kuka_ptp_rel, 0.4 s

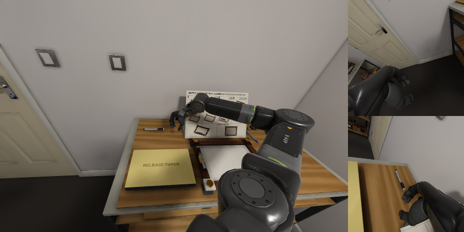R joints 78 101 -74 112 82 -51 19, 401 -497 116, 0 2 -100, 100 -6 0, 26, tips 15 26 124, 24 68 126, 7 68 125, -10 41 65, -22 39 59. L joints 109 70 -102 107 83 -53 20, 513 309 135, 1 -1 -100, -94 35 -1, 26, tips 15 -26 124, 23 -67 125, 6 -67 125, -10 -40 66, -21 -39 59. Torso joints 231. Base. Head -50 30. Camera 100 -70 538, 51 -66 -55, -76 -64 8

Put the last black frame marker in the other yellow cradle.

R: PTP_REL {A1 -0.10, A2 -11.33, A3 2.82, A4 -4.96, A5 -14.98, A6 -10.51, A7 22.85}
R: GRIP(26.4)
L: PTP_REL {A1 -1.19, A2 2.70, A3 1.15, A4 -14.94, A5 21.53, A6 -3.00, A7 -37.85}
L: GRIP(26.6)
